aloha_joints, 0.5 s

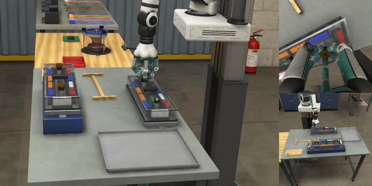R joints -32 30 142 1 9 -165, 324 164 945, 0 0 -100, -96 -28 0, 25, tips 0 -21 147, 20 -6 147, 12 16 147, -12 17 147, -19 -6 147. Torso joints 836. Base. Camera 567 2098 1583, -11 -93 -35, -99 10 5
[-0.551, 0.515, 2.472, 0.014, 0.151, -2.884, 0.16, 0.000, -0.021, 0.147, 0.020, -0.006, 0.147, 0.012, 0.016, 0.147, -0.012, 0.017, 0.147, -0.019, -0.006, 0.147, 0.836, 0.000, 0.000, 0.000]

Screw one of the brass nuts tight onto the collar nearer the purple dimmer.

[-0.552, 0.515, 2.470, 0.005, 0.155, -1.998, 0.04, 0.000, -0.009, 0.140, 0.003, -0.001, 0.137, 0.002, 0.002, 0.137, -0.003, 0.003, 0.137, -0.003, -0.002, 0.137, 0.836, 0.000, 0.000, 0.000]
